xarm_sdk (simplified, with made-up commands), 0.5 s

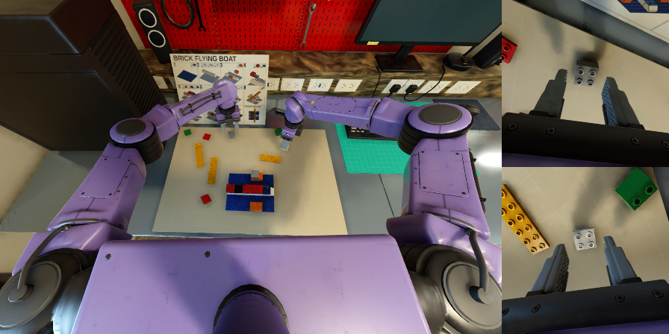R 553 -171 60, -1 0 -100, 90 -43 -1, 48. L 627 82 61, 0 0 -100, 15 -99 0, 47. Base. Head -1 63. Camera 113 -1 683, 45 -1 -89, -2 -100 0
right.set_servo_cartesian([552.8, -170.6, 59.5, -179.7, 0.2, 64.7])
right.set_gripper_position(430)
left.set_servo_cartesian([626.9, 81.7, 60.6, -179.9, 0.0, 8.9])
left.set_gripper_position(429)
base.move(0.0, 0.0, 0.0)
head.move(-1.3, 63.1)

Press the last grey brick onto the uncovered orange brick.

right.set_servo_cartesian([552.7, -170.5, 59.7, -179.7, 0.2, 64.7])
left.set_servo_cartesian([626.8, 81.4, 37.8, -179.9, 0.0, 9.5])
head.move(-1.2, 63.0)
